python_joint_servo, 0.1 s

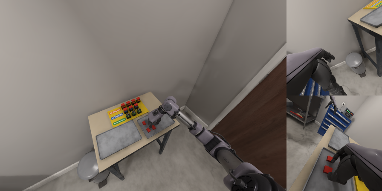R joints 9 42 107 75 -88 -51, 451 -360 44, 0 1 -100, 38 92 0, 16, tips 15 25 124, 22 68 125, 5 44 74, -11 40 66, -27 38 60. L joints -5 12 133 8 -90 8, 414 301 58, 0 0 -100, -100 0 0, 96, tips 15 12 123, 26 -105 124, 5 -106 125, -16 -106 122, -40 -102 103. Torso joints 455. Base. Head -41 45. Camera 221 -54 722, 53 -47 -70, -66 -75 0
right.servo_j([0.154, 0.725, 1.860, 1.305, -1.540, -0.884])
right.gripper.move(0.016)
right.move_thumb(0.015, 0.025, 0.124)
right.move_index(0.022, 0.068, 0.125)
right.move_middle(0.005, 0.044, 0.074)
right.move_ring(-0.011, 0.040, 0.066)
right.move_little(-0.027, 0.038, 0.060)
left.servo_j([-0.092, 0.201, 2.313, 0.148, -1.566, 0.136])
left.gripper.move(0.096)
left.move_thumb(0.015, 0.012, 0.123)
left.move_index(0.026, -0.105, 0.124)
left.move_middle(0.005, -0.106, 0.125)
left.move_ring(-0.016, -0.106, 0.122)
left.move_little(-0.040, -0.102, 0.103)
torso.move(0.455)
base.move(0.000, 0.000, 0.000)
head.move(-0.722, 0.781)

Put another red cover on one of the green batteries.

right.servo_j([0.150, 0.695, 1.829, 1.277, -1.536, -0.917])
right.move_thumb(0.015, 0.024, 0.124)
right.move_index(0.023, 0.069, 0.126)
right.move_ring(-0.012, 0.040, 0.065)
left.servo_j([-0.092, 0.200, 2.313, 0.148, -1.565, 0.135])
